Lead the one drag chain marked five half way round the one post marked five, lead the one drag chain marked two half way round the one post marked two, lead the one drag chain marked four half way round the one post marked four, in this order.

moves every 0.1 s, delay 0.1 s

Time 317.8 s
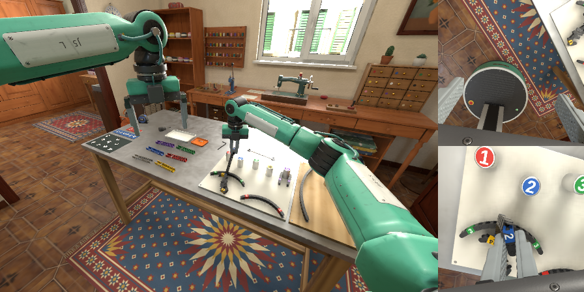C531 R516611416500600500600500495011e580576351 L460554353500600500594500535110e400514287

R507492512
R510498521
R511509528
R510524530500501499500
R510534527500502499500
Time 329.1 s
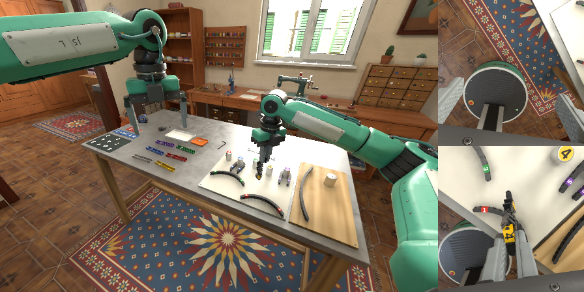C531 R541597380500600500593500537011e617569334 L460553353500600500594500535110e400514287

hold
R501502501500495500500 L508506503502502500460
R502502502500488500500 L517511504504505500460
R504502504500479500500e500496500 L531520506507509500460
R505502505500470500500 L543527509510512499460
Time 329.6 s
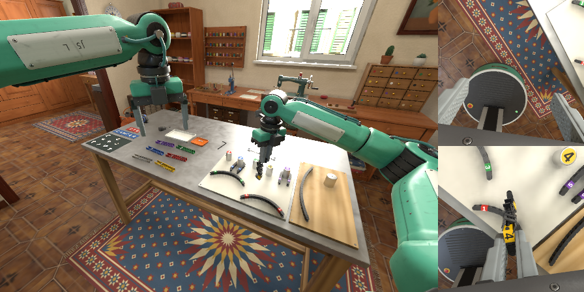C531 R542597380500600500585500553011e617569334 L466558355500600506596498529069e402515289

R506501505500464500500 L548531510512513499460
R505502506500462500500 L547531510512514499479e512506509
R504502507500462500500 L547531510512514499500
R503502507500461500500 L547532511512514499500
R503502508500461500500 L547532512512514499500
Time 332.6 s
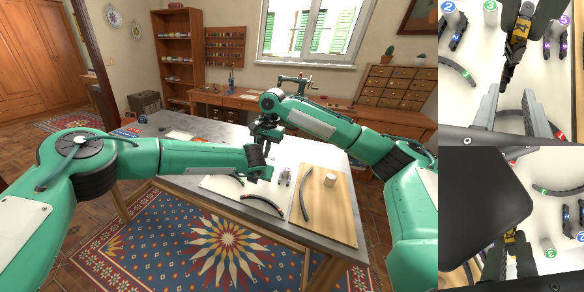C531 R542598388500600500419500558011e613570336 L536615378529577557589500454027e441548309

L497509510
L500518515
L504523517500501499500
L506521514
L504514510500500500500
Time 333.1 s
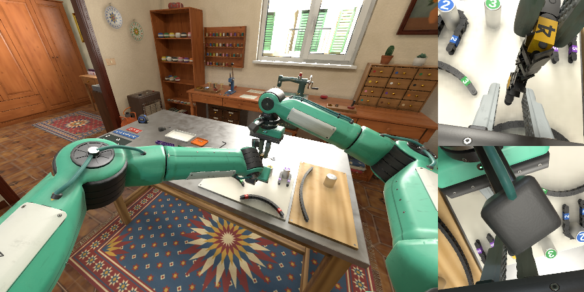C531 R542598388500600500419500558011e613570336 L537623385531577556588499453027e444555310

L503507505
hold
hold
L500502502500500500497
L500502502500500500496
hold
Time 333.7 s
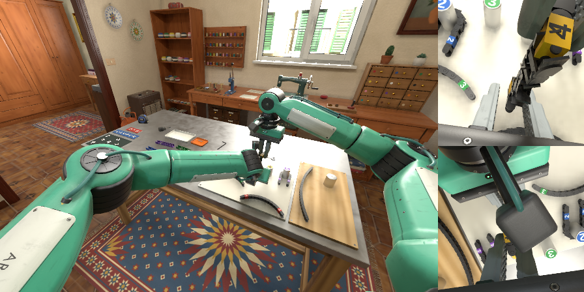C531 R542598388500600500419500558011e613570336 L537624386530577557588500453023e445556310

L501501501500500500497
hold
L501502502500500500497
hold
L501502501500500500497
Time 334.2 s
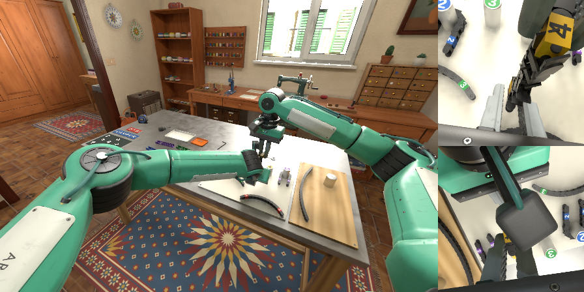C531 R542597388500600500419500558011e613570336 L537624386530576557588500453017e445556310

hold
L500501502500500500497
hold
L501502502499500500497
L501502501
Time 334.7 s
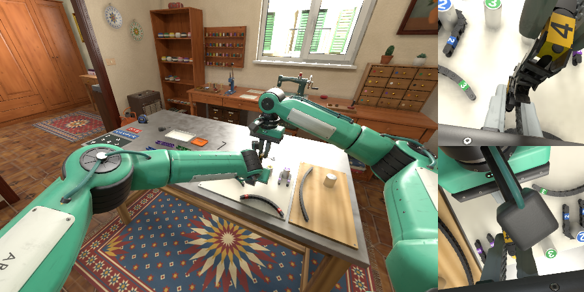C531 R542597388500600500419500558011e613570336 L537624386531576557588500453011e445556310

hold
hold
hold
R503502506500502500500 L501504502
R506503512500505500500 L501507502
R511507520500510500500 L501510502
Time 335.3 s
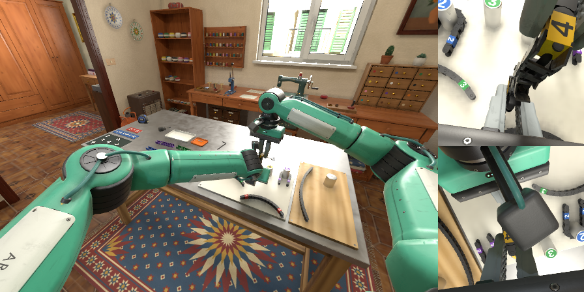C531 R542598389500600500420500560011e613570337 L537625386531577556588499453011e445557310

R515511526500514500500 L500513502
R518517533500517500500e497500502 L500516501e496508501
R520524537500518500500 L501517501e494515501
R520530536501518500500 L501517502e494517501
R518534533501517500500 L501516502e498511501
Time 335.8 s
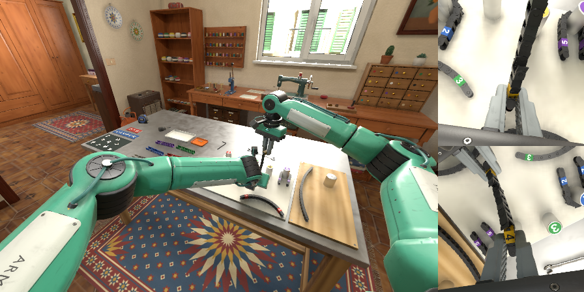C531 R551605405500600499439501580011e610571338 L537631386531577556588499453011e445564311

R516533528501514500500 L501514501
R513533522500512500500 L501512501
R508526516501509500500 L500509502
R505521511501507500500 L500508501
R505514508501505500500
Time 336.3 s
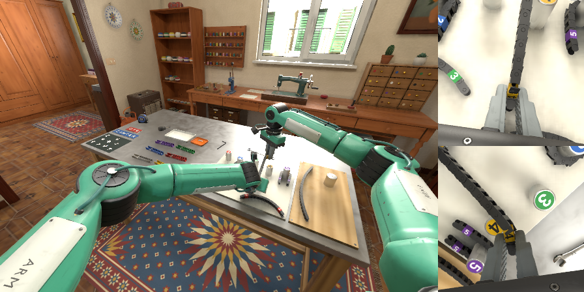C531 R557620416500600500459500591011e607576340 L537637386531577557588499453011e446566310

R504509506 L500504500
L500504500
hold
hold
L501503501
R502500503500501500500 L502503503
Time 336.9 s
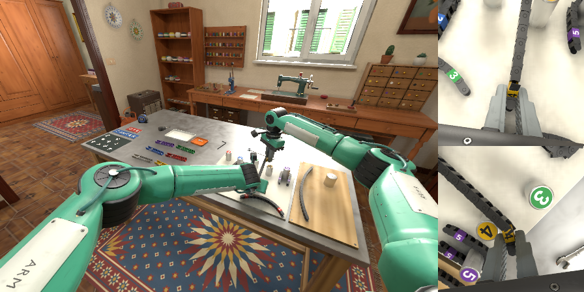C531 R558623417500600500462500592011e607577340 L537637386531576557588499453011e446567310

L503503504
L502503503500500501514
hold
L501502502500500500500
hold
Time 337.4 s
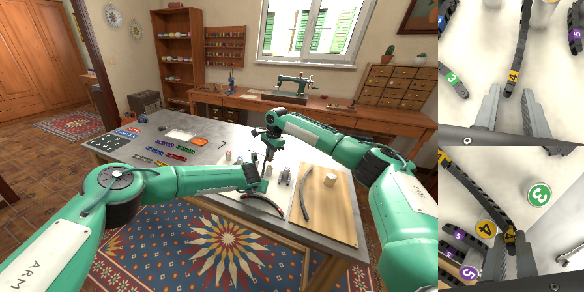C531 R558623417500600500462500593011e607577340 L538638387530577557588500453025e447568310

R501503502500502500500 L501501501499500500507
R505504504500512500500 L498495496498499500500
R510505507500524500500e501496500 L493488491497497501500
R513505507500533500500 L485477483493494502500
R514504505500538500500 L477469476490492502500
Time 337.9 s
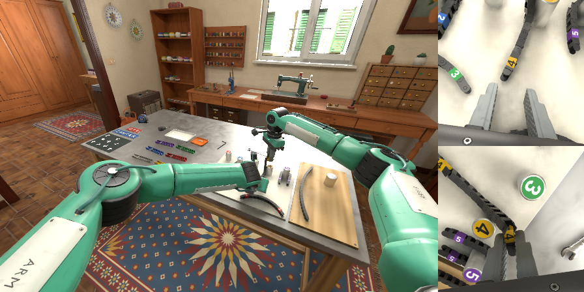C531 R560624419500600500485500599011e607577340 L536634384528579555590499456032e443562310

R516504500500539500500 L471467472489492502500
R516503496500539500500 L468468472489492502500
R514503492500540500500 L466470472488491503500
R511503489500540500500 L464471473488491503500
R508502485500540500500e517498488 L462473474488491502500
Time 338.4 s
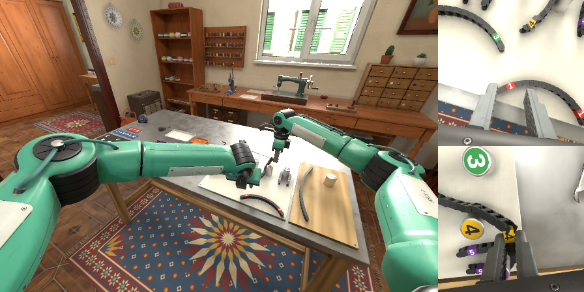C531 R568625416500600500561500579011e613578336 L517615367516590541596495473032e427546308

R505502483500540500500e516496489 L460474474488491502500
R502502483500540501500 L459475475488491503500
R500502483500539501500 L459476475488491503500
R494502481499539501500 L459477475488491503500
R488502480499540500500 L458478475488491502500
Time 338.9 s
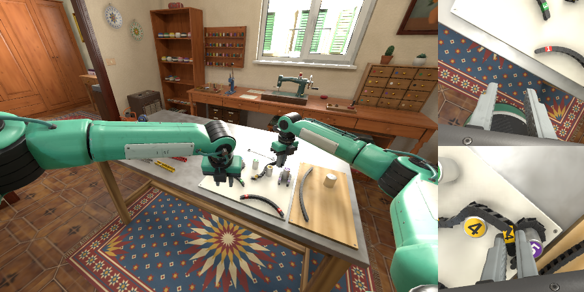C531 R569625407500600501597500526011e620578330 L498603354508596526599495488032e410536302

R483504482500540500500 L456479476488491502500
R480506485500539500500e502500498 L456479477488491502500
R480514488499537501500e499503500 L457480478488492503500
R482521491500533501500e497505502 L460482479489492503500
R486525495500525500500 L470487485491494502500
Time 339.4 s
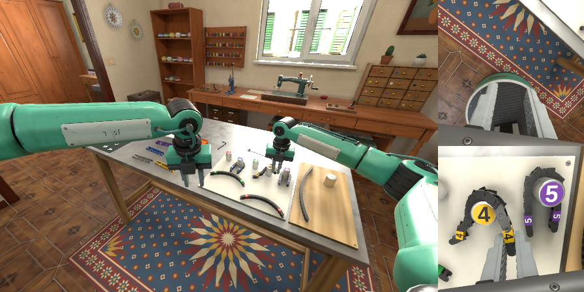C531 R559630398500600500588500452011e620581330 L473590340501600505600498506032e394530293

R488523498500517500500 L481492491494496501500
R492521500500511501500 L492497497
R495518501500508501500 L498500500
R498511502
hold
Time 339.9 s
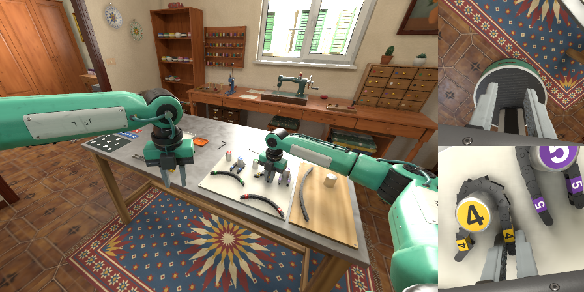C531 R555639397500600500576500435011e618584331 L468587337500600500600500510032e390529290

R500502501500500500500
hold
hold
R499501503500506500500
R496500504500513500500
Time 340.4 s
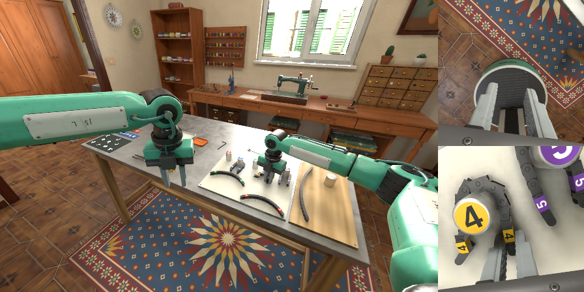C531 R554639397500600500574500432011e618584331 L468587337500600500600500510032e390529290

R495500505500516500500
R495501505500517500500
R495503505500516500500
R496504505500514500500
R498503504500509500500
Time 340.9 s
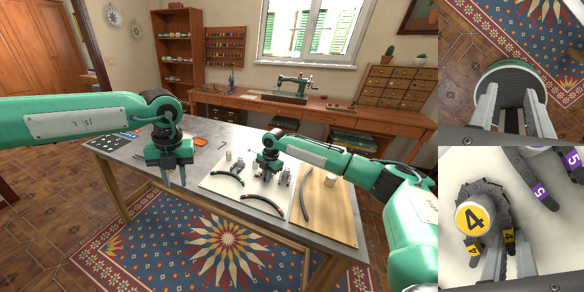C531 R552639399500600500553500415011e615585333 L468587337500600500600500510032e390529290

hold
hold
R501502501499500500511
hold
R500502501
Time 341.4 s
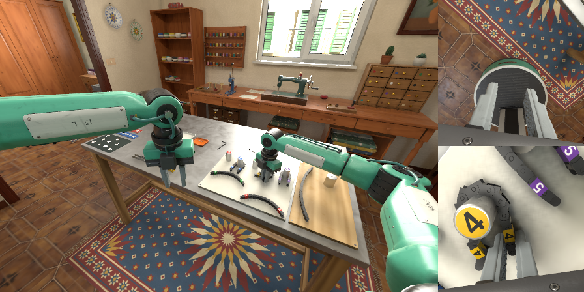C531 R551639400500600500548500413022e615585333 L468587337500600500600500510032e390529290

hold
hold
hold
R501493501
R501482501
R504468497
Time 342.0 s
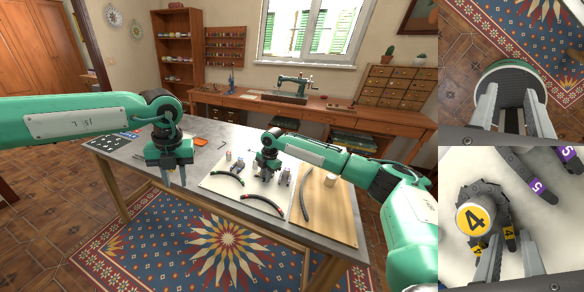C531 R552633399500600500549500413022e615584333 L468587337500600500600500510032e390529290

R508457492500500500540e510481496
R514453485500500500540e517478490
R519455477500500500536
R524460471
R528465467
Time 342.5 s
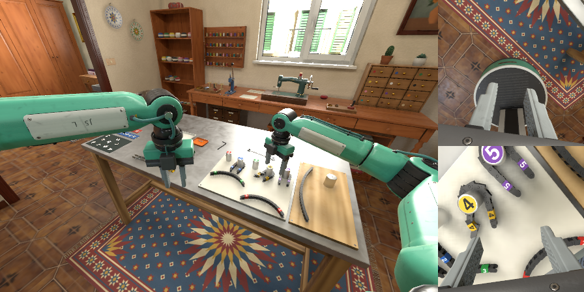C531 R559612389500600501549501413070e625575326 L468588337500600500600500510032e390530290

R530471463
R531476461
R532482460
R532487461
R526493469
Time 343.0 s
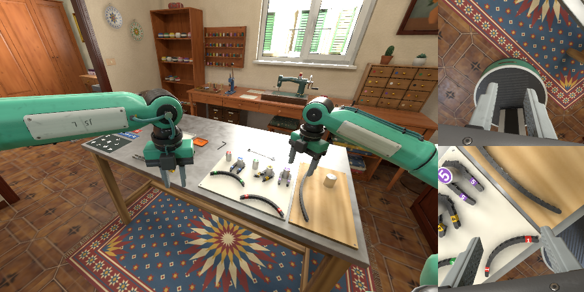C531 R577598366500600501549501413070e640569307 L468588337500600500600500510032e390530291

R517498480
R508501491
hold
hold
hold
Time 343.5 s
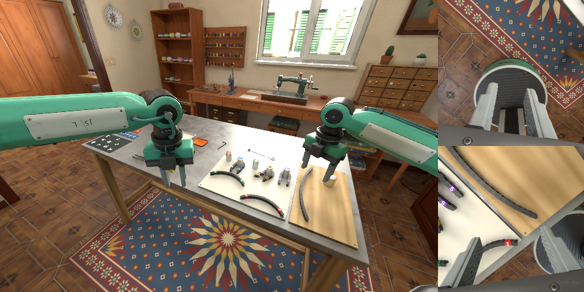C531 R579598362500600501549500413070e644567301 L468588338500600500600500510032e390530291

hold
hold
hold
hold
hold
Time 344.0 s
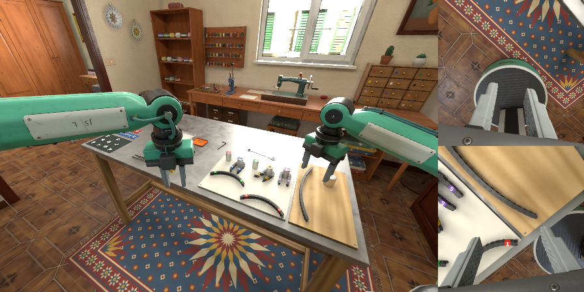C531 R579598362500600500549500413070e644567301 L468588338500600500600500510032e390530291

hold
hold
hold
hold
hold
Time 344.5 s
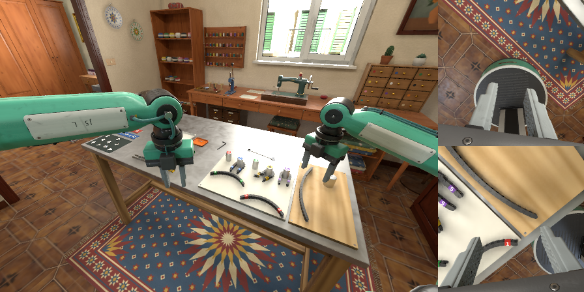C531 R579598362500600500549500413070e644567301 L468588338500600500600500510032e390530291

done
